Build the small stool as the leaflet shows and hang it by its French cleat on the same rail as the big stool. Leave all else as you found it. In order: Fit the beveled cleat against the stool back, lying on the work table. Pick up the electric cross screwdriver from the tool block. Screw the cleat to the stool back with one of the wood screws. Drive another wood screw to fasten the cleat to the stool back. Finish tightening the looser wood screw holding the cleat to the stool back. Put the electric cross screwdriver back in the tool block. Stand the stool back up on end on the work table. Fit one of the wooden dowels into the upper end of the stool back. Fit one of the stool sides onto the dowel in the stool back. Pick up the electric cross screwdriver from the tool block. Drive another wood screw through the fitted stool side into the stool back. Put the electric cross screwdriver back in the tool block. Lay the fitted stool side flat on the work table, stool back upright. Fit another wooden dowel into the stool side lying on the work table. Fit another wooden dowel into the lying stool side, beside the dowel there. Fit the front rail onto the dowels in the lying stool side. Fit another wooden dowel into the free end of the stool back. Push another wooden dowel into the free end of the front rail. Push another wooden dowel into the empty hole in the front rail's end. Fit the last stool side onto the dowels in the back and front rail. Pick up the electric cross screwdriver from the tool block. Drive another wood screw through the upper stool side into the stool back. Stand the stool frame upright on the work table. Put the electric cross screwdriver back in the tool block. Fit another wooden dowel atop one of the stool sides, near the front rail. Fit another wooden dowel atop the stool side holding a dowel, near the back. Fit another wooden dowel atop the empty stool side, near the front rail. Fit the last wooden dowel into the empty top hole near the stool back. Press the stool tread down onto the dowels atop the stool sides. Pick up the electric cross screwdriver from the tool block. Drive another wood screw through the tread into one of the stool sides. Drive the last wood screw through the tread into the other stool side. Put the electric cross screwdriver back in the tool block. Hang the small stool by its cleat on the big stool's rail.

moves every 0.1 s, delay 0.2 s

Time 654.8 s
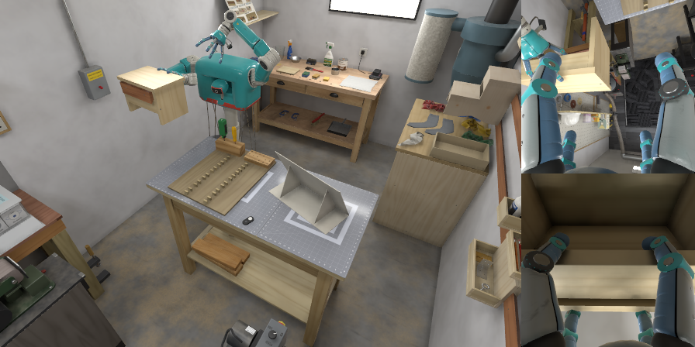C539 R364662661444467424571433477105t500437624i558500624m500556626r444500626e327693729 L432626658444568453582551476126t500573623i573500623m500427623r427500623e513633658

hold
hold
B500500501
B499500502
B499500503
B499500504
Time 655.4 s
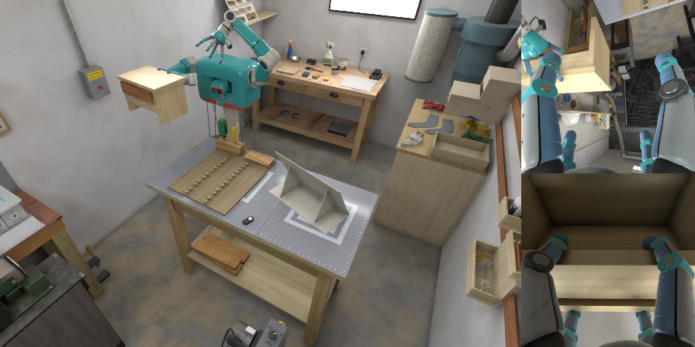C539 R364662661445466424571434477105t500437624i558500624m500556626r444500626e327693729 L432626658444568453582551476126t500573623i573500623m500427623r427500623e513633658

B499500505
B499500506
B499500507
B498501507
B498501507
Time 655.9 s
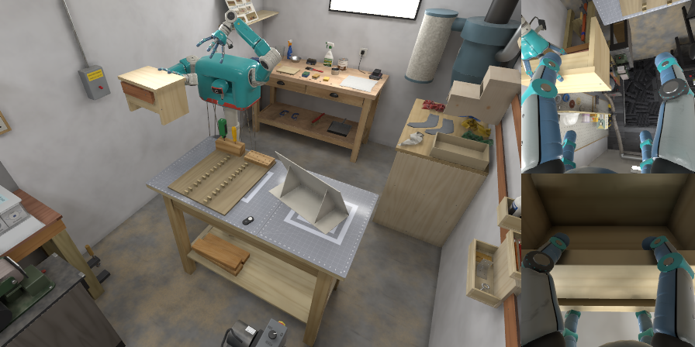C539 R365662661446466423572434478105t500437624i558500624m500556626r444500626e328693728 L433626658445568452583551477126t500573623i573500623m500427623r427500623e515633659

B498501507
B497501508
B497502508
B497502509
B497502510
